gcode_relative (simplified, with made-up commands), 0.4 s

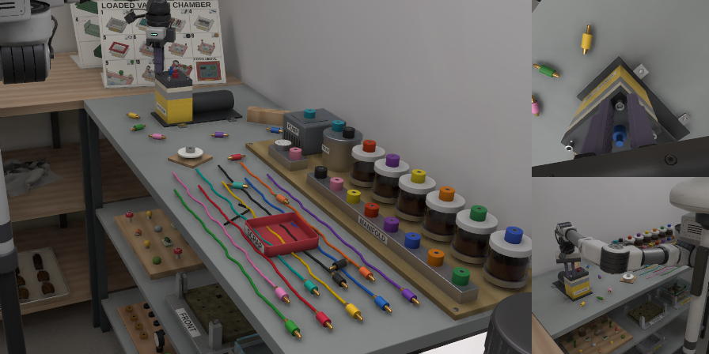R 700 277 142, 0 0 -100, 62 78 0, 16. Base. Camera -174 -1436 680, 54 73 -41, 82 -58 5

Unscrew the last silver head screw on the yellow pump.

G91 G1 X0.0 Y0.0 Z0.0 A0.0 B0.0 C-37.0 S16.4
